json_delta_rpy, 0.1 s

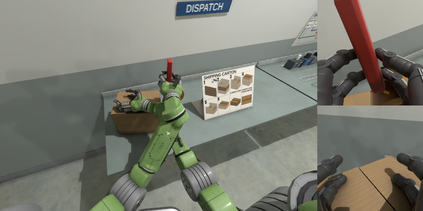R 644 154 218, 55 82 -15, 83 -56 0, 80, tips 18 -48 146, 18 48 147, -18 45 147, -18 -47 147. L 638 -94 348, 100 -3 -3, -4 -95 -30, 16, tips 20 13 145, 18 -20 146, -18 -8 145, -18 25 148. Base. Camera 111 -9 695, 70 -5 -72, -7 -100 0

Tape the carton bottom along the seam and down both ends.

{"right": {"ring": {"ring_x": 0.0, "ring_y": -0.9, "ring_z": 0.3}}, "left": {"position": {"x": -0.1, "y": 0.1, "z": -0.4}, "rotation": {"roll": 0.4, "pitch": -0.1, "yaw": 0.0}, "grip": 0.01, "middle": {"middle_x": 0.0, "middle_y": -1.1, "middle_z": 1.1}}}
